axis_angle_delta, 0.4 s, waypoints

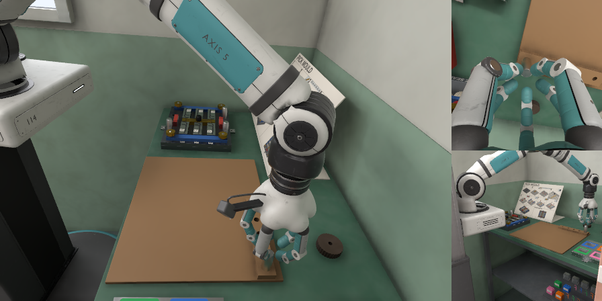R 688 -201 93, 0 0 -100, 50 86 0, 28, tips 0 -22 146, 21 -7 146, 13 18 146, -13 18 146, -21 -7 147. Base. Camera 601 -517 502, -3 83 -56, 99 9 8

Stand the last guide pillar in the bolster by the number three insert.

position: 0.0 0.0 -3.3; gripper: 2.8; thumb: 0.0 0.0 0.0; index: 0.0 0.0 0.0; middle: 0.0 0.0 0.0; ring: 0.0 0.0 0.0; little: 0.1 0.0 0.0
base: 0.0 0.0 0.0
